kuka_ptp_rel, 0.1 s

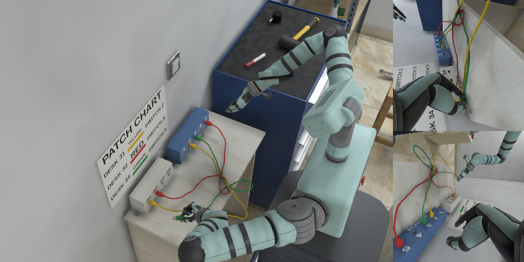R joints 116 87 -137 120 -119 -9 157, 489 -250 1031, 73 4 -68, -4 100 2, 16, tips 12 20 104, 13 59 105, 5 37 62. L joints 76 64 -113 124 5 -67 75, 454 212 871, 62 37 -69, -51 86 1, 3, tips 12 -29 105, 14 -51 106, 5 -38 52. Torso joints 287. Camera 8 892 2310, 32 -57 -76, -88 -48 -1

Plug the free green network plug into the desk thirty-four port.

R: GRIP(16.2)
L: PTP_REL {A1 1.20, A2 1.51, A3 -0.92, A4 -0.50, A5 -4.40, A6 6.14, A7 -1.77}
L: GRIP(0.0)
